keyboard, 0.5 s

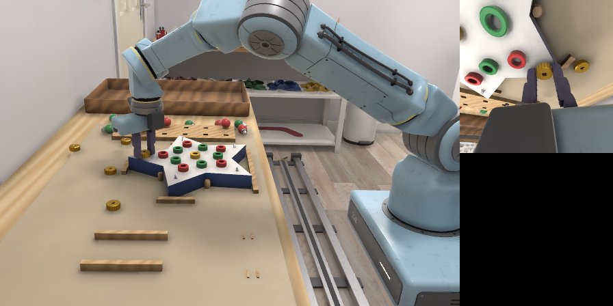R -170 359 873, 0 100 0, -73 0 -68, 23. Base. Camera 1181, 1 38 92, 100 -3 0

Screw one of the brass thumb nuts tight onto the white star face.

> d1 z15
